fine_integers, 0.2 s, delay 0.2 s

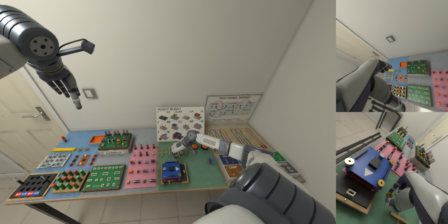R 459 -386 64, 1 0 -100, 55 84 0, 5, tips 15 31 124, 16 59 126, 6 44 68, -10 40 60, -21 40 54. L 614 -8 589, 0 0 -100, -100 0 0, 96, tips 15 12 123, 21 -106 124, 4 -106 125, -13 -107 122, -28 -104 102. Base. Camera 120 -53 787, 65 -50 -57, -61 -80 0
45851,-38646,6392,8932,30059,0,540,1513,3104,12443,1585,5871,12595,649,4416,6784,-976,4032,6023,-2146,4003,5420,61358,-774,58907,22217,-22196,-5,9600,1508,1198,12309,2107,-10567,12423,400,-10621,12529,-1252,-10688,12155,-2813,-10439,10221,0,0,0

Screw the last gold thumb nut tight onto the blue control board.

44118,-34658,11868,11410,29207,114,0,1595,3813,12249,1676,5240,12417,646,4412,6608,-981,4114,5905,-2134,4074,5314,61337,-755,58919,22218,-22197,3,9600,1508,1197,12309,2107,-10567,12423,400,-10621,12529,-1252,-10688,12155,-2813,-10439,10221,12,7,1
